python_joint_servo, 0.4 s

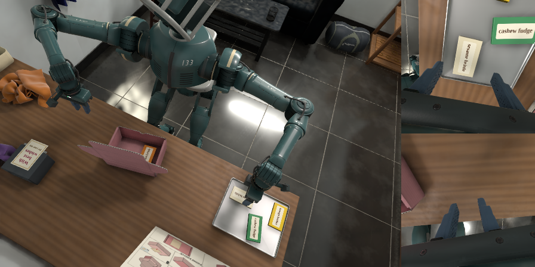R joints 124 66 -113 119 -75 91 -131, 380 -287 143, 0 -1 -100, 2 -100 1, 34. L joints 108 73 -105 90 -85 92 -81, 449 458 105, 1 1 -100, 99 -12 1, 84. Torso joints 254. Base. Camera 770 269 974, -49 -7 -87, -33 94 11
right.servo_j([2.161, 1.145, -1.978, 2.073, -1.305, 1.590, -2.283])
right.gripper.move(0.034)
left.servo_j([1.894, 1.278, -1.837, 1.569, -1.488, 1.611, -1.411])
left.gripper.move(0.084)
torso.move(0.254)
base.move(0.000, 0.000, 0.000)

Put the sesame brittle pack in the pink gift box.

left.servo_j([1.824, 1.287, -1.854, 1.591, -1.510, 1.527, -1.389])
left.gripper.move(0.073)
